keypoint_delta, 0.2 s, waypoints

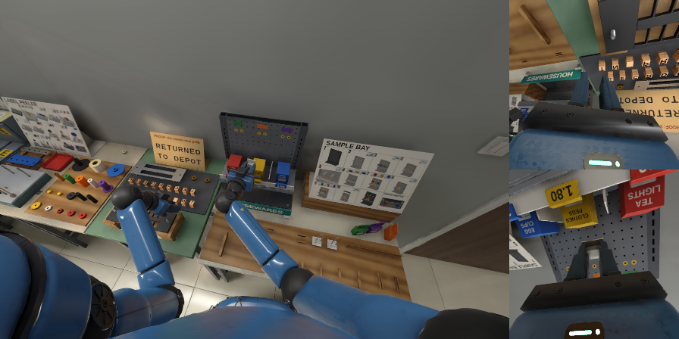R -20 625 514, 32 29 90, -94 -2 34, 25. L -325 709 373, 26 91 33, -80 1 60, 24. Base. Camera 925, 0 78 62, 100 0 0

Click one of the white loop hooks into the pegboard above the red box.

R482486534470468519516468500 L500500500 B500501500
